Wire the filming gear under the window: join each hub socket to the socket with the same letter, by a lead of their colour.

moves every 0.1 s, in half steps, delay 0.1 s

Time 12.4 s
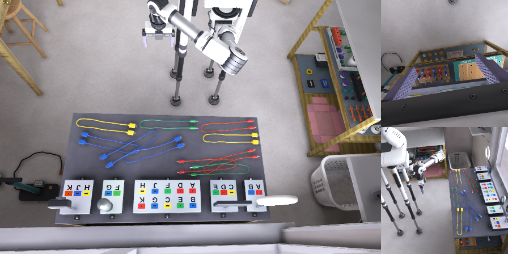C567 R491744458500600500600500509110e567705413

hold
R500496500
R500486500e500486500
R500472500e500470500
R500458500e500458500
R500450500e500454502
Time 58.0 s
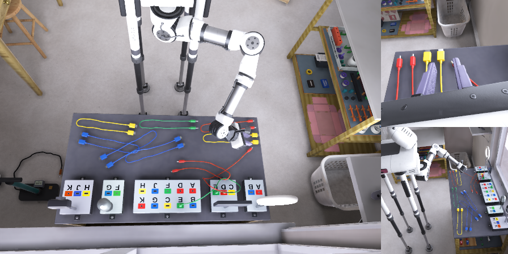C567 R606784359581559504509494401032e585698425

R507526511511510491500
R502516504505504495500
hold
R500502500
hold
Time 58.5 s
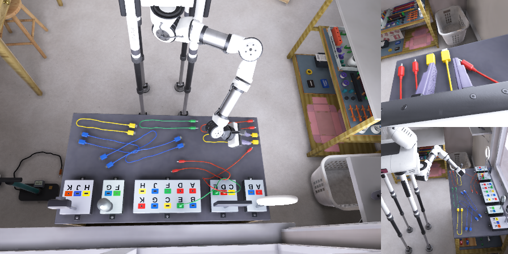C567 R607789361585553502502500400032e585700423

hold
R510502501498500500492
R520506499
R534512500e508518519
R540518499500500502500e511532527
R536522499e508534519
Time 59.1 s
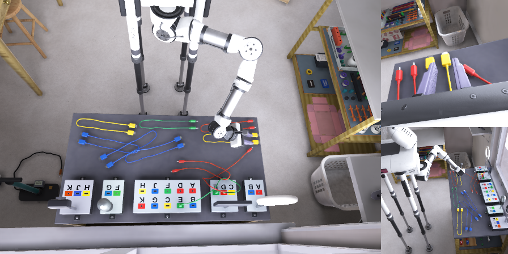C567 R612791361585553502503500400024e586704427

R526522499e503520506
R516518500
R508514501
R504506501
hold
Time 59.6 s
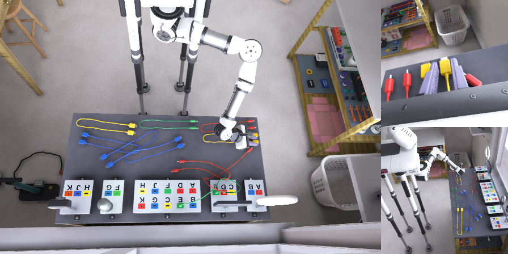C567 R618796361585553502503500400024e587707427

hold
hold
R500500500500500500476
hold
hold
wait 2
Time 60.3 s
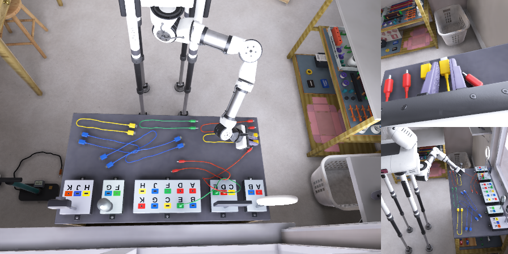C567 R618796361585553502503500400019e587707427

hold
R500496500
R500488498498498500500
R498472498495494505500
R496454497487488512500
R491438493480480519500
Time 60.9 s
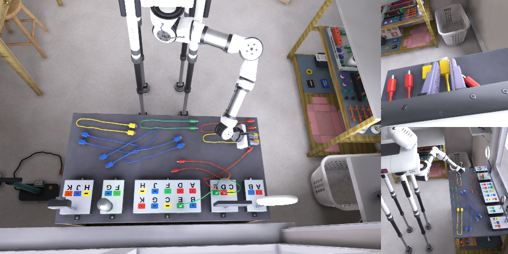C567 R617790361582557503507495400019e587704430

R486428486473472526500
R477428475468466532500
R471430465466464533500
R464436456466466533500e501492506
R459442447466466533500e499498496
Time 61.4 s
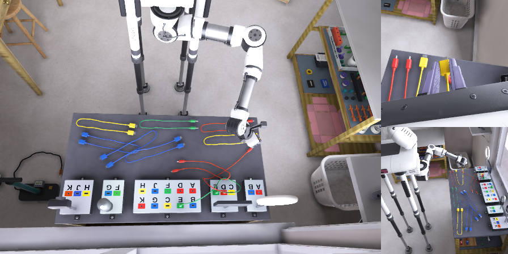C567 R611772354562579505540474412019e588699436

R454450439466466533500e498506488
R452458436466466533500e496510480
R449466430464464533500
R448472426464464533500
R446480422466466533500
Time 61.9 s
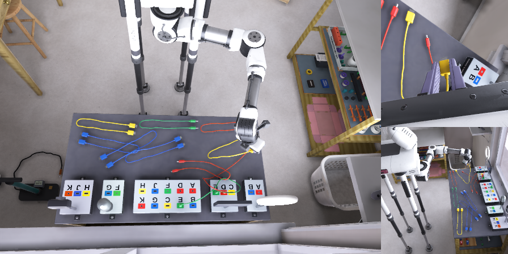C567 R597760336535593492574467441019e587703430

R446490420466466533500
R447498418464466533500e494536470
R451510417464466533500
R454522421464466533500
R458538425464466533500
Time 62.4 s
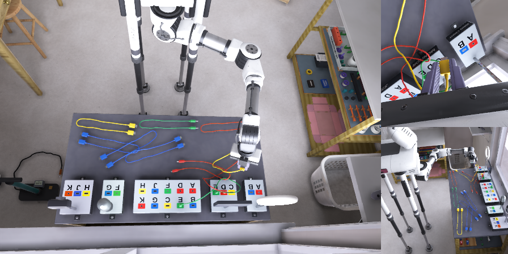C567 R583761314511594469596481477019e585714422

R469548433467468528500e489566493
R477556446471472526500e490562499
R487558463478480519500e493552505
R496558480487488510500
R499546490493494505500
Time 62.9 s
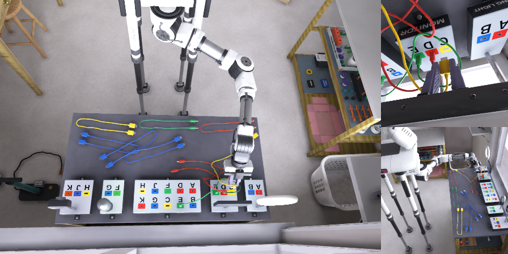C567 R578775302502587450600499502019e582729421

R501534492
R507522491
R510514487
R510506487
R507502489
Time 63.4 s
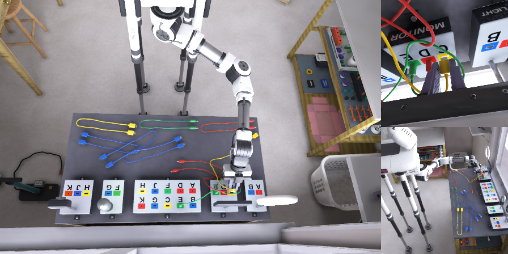C567 R580781298501586449600500503019e580733419

R503498494
hold
hold
R502500500
hold
R500500500
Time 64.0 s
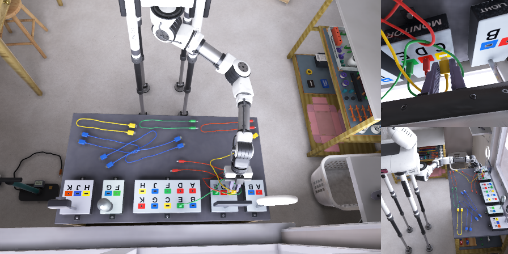C567 R580781298501586449600500503019e580733418

R496500501
R496504502
R498508502
R500512500
R502516500
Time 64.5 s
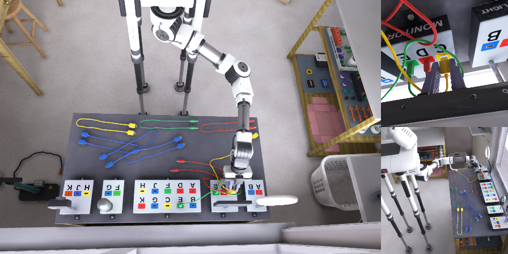C567 R580782298501586449600500503019e580733419

R500520500
R500524500
R500532500
R500540500
R500536500
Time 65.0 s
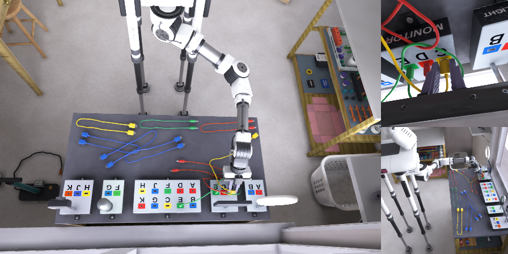C567 R580784298501585447600500503019e579736419

R500536500
R500528500e497496490
R500512500e500484488
R500504500e500484488
R500500500e499492490
